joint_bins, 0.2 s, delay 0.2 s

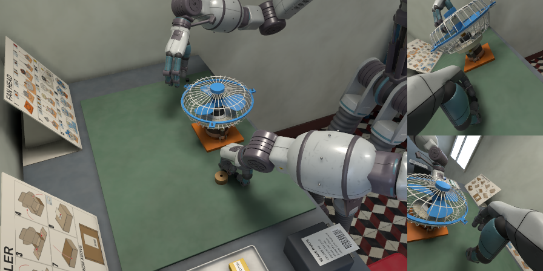R joints 22 38 -2 109 67 -72 -29, 625 -293 164, 13 15 -98, 68 70 20, 59, tips 22 18 153, 34 97 154, 9 98 154. L joints 69 46 -88 99 83 -39 -31, 586 80 8, 0 -1 -100, -24 97 -1, 6, tips 24 -38 133, 26 -76 135, 8 -54 93. Torso joints 549. Base. Camera 943 701 844, -28 -68 -68, -92 40 -2

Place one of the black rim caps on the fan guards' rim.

128 128 128 128 128 128 128 126 128 128 128 128 128 128 128 128 128 128 128 128 128 128 128 128 6 128 131 128 128 126 129 128 128 128 128 128 128 128
